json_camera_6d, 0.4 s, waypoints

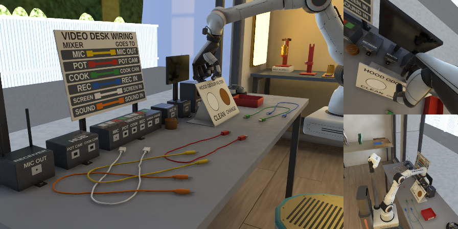R 182 -150 1421, 32 95 -3, -69 25 67, 15, tips 24 41 154, 24 92 156, 9 62 105, -14 57 94, -30 56 84. Base. Camera 372, 0 -97 -25
{"arm": {"position": [0.182, -0.150, 1.421], "rotation": [-0.646, 0.193, -0.738, -0.694, 0.253, 0.674], "gripper": 0.015, "thumb": [0.024, 0.041, 0.154], "index": [0.024, 0.092, 0.156], "middle": [0.009, 0.062, 0.105], "ring": [-0.014, 0.057, 0.094], "little": [-0.030, 0.056, 0.084]}, "base": [0.000, 0.000, 0.000]}

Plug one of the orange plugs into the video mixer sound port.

{"arm": {"position": [0.191, -0.132, 1.421], "rotation": [-0.642, 0.195, -0.742, -0.697, 0.254, 0.670], "gripper": 0.015, "thumb": [0.024, 0.041, 0.154], "index": [0.024, 0.093, 0.156], "middle": [0.009, 0.062, 0.105], "ring": [-0.014, 0.057, 0.094], "little": [-0.029, 0.055, 0.085]}, "base": [0.000, 0.000, 0.000]}
